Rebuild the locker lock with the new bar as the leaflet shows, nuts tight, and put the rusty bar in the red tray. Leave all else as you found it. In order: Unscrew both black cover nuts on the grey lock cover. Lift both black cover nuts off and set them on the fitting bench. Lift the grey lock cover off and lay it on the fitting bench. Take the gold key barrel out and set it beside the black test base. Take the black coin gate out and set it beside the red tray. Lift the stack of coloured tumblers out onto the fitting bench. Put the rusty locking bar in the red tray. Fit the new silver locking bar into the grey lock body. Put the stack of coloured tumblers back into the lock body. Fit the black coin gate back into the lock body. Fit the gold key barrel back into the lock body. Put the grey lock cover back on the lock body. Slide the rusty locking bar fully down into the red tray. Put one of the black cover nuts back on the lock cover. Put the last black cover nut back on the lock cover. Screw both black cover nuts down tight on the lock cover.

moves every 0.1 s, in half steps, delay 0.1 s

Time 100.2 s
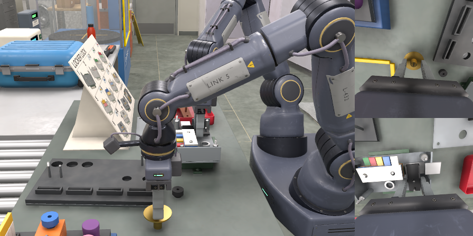C523 R514615488499600500493500600037e550520549 L488618400500600500494500600038e558523402

R501456501
R501430501
R497416506500500500531
R481426520
R465454539
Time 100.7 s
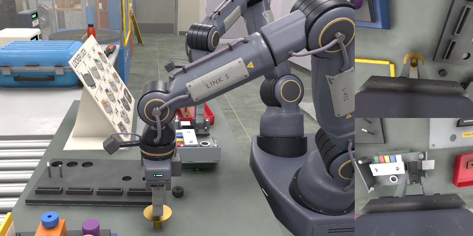C523 R513600489499600500493500600037e557518551 L488618400500600500494500600017e557523402

R446486560
R435510572 L501496499
R428522576 L503478500
R429524577 L503456503
R431524576500502500500 L506432513
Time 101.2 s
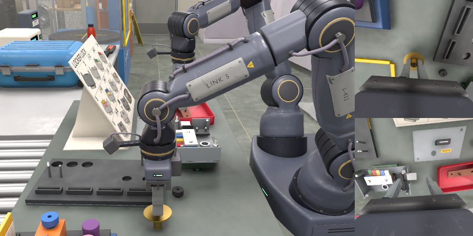C523 R497599505500600500493500600068e555520555 L488615400500600500494500600017e559522402

R429524577 L513418529
R430528574 L523430555
R434532573 L534450580
R449544557 L539470591
R464554541e462526515 L542474597
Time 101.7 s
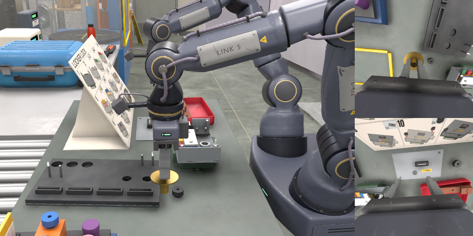C523 R480607525500600500494500600068e546525558 L493600413500600500494500600017e569518404

R481552520 L542478600
R493538507 L542478600
R500518500 L543480596
L542480594
L540480596
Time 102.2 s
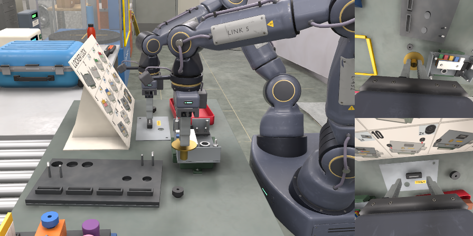C523 R476617529500600500494500600068e542528560 L504594439500600500494500600017e573515408

L540478596
L542478597
L540482596
L535500581
L528520564
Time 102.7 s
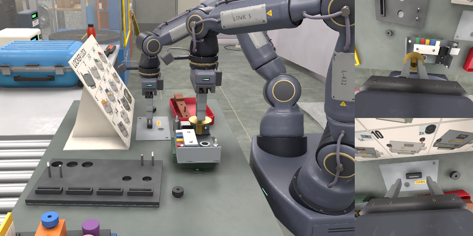C523 R476617529500600500494500600068e542528560 L515590465500600499494500600017e572514414

L519540539
L510550520
L504546504
L503534500
L501518499
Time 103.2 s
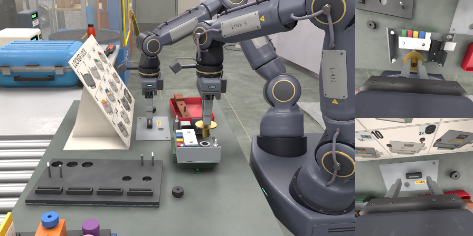C523 R476617529500600500494500600068e542528560 L517601471500600500494500600017e568515418

hold
hold
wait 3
R503498497 L503498497
hold
L503498497
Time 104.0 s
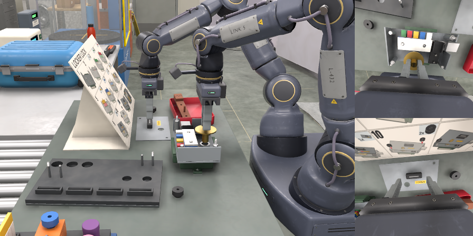C523 R476617529500600500494500600068e542528559 L517602471500600500494500600017e568515418

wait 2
L501500499
L501504499503502500500
L500508497
L501508499501500501500
L501510499
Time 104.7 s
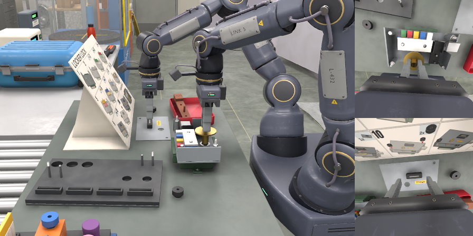C523 R476617529500600500494500600068e542528559 L517604470500600501494499600017e568515418

L503510500
L501510499
L501508499
L501506499
hold
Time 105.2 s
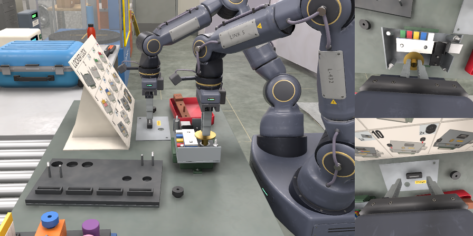C523 R476617529500600500494500600068e542528559 L517606470500600501494499600017e567515418

hold
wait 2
R501514499 L501500499500500500515
R500532500 L501500499500502500500
R501540501
R501536501
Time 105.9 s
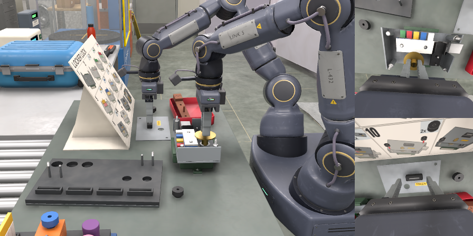C523 R476622529500600500493500600068e540530560 L517606470500600501495499600020e567515418

R503526500
R501518499 L504498499
hold
R501502499500500500460 L501494499
R501498499501500501460 L500478497
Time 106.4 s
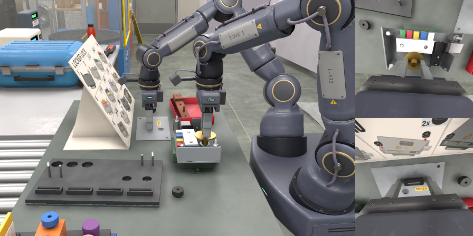C523 R476627529500600500494500600068e538531560 L517606470500600501495499600032e567515418

R501498499501500501460 L499462490500498500500
R501498499500500500500 L489458470500492500500
R503498500 L477466445500488500514
R501498499500500500460 L467488422500484500500
R501498499500500500490 L462510407499482501500
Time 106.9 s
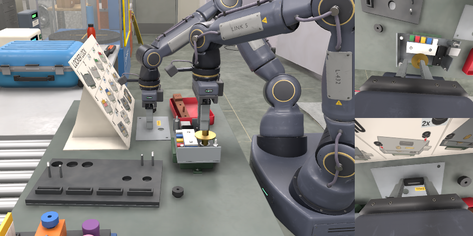C523 R476627529500600500494500600051e538531560 L513599460500600501487499599032e571515413

R501498499500500500490 L461522400499480501500
R501494499500500500490 L461524400499480499500
R503476500 L460528402499480499500
R501454499 L461532409499482501500
R503424497 L471544426499486501500
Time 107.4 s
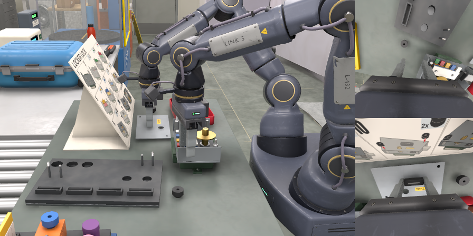C523 R476623529500600500494500600051e540530559 L502606436500600500470500596046e569516409

R504400496 L480556448499490501500
R509396489 L490552474500494500500
R518408475 L498538491
R535434447 L501520499
R551464425 L503506500
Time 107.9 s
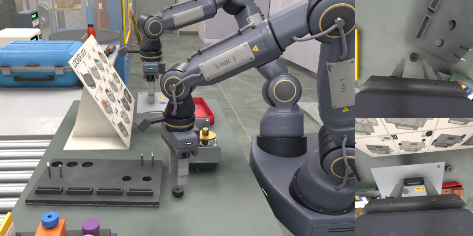C523 R479600523500600500494500600051e548524557 L498617429500600500466500594046e563518408

R558482410
R561490407e504494483
R563494406
R561494407
R561492407
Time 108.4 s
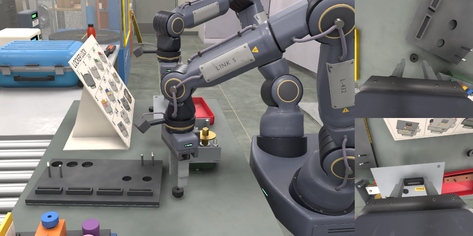C523 R494598499500600500494500600051e550521551 L498617428500600500466500594046e563518408

R561494407
R555498415
R548504427
R534512451
R521516473
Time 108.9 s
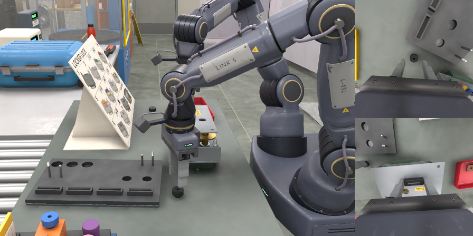C523 R507599478500600500494500600051e547521543 L498617428500600500466500594046e563518408

R509512489
hold
R501498501500502500500
hold
hold
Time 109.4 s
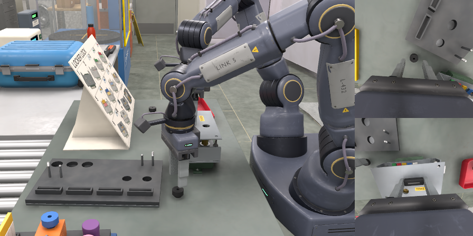C523 R508600477500600500495500600051e546521542 L498617428500600500465500594046e563518408

hold
hold
R501498501
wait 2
R501500501 L501500501
R501504501
R501508501
R501510501
R501510501
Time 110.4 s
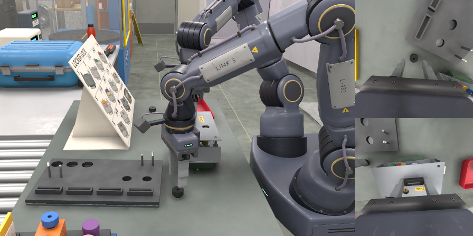C523 R507602478500600500495500600051e545521542 L498617429500600500466500594046e563518409

R503508500
R503508500
R503508500
R501508501
R501508501
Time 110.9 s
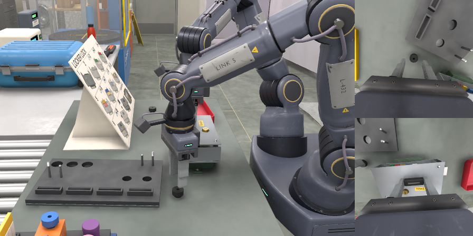C523 R507605478500600500495500600051e545521542 L498617429500600500466500594046e563518409

R501508501
hold
R503502500500498500500
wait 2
R501502501500500500513
R501500501
hold
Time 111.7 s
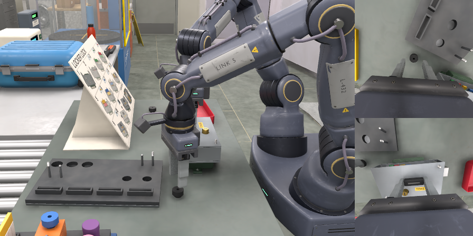C523 R507606478500600500494500600051e544522542 L498617429500600500465500594046e563518409

hold
hold
hold
hold
R503494500
R503478500
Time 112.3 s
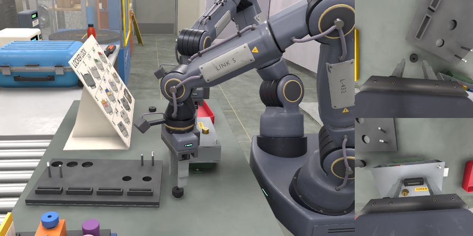C523 R508605478500600500494500600064e544521542 L498617429500600500466500594046e563518409

R501456501500500500475
R501440510500496500500
R500436518500488500500
R501456534501478499500
R502484547503470497500
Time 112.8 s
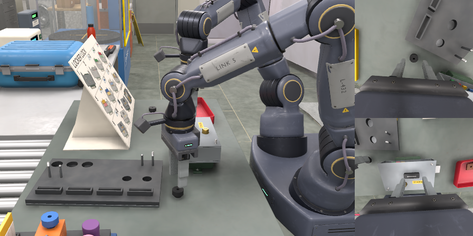C523 R507593481500600500486500599039e550520545 L498617429500600500466500594046e563518409

R500504557506464497500e511502530
R498512561506462497500
R500516562506462497500
R500514562504462496500
R498514561504460496500
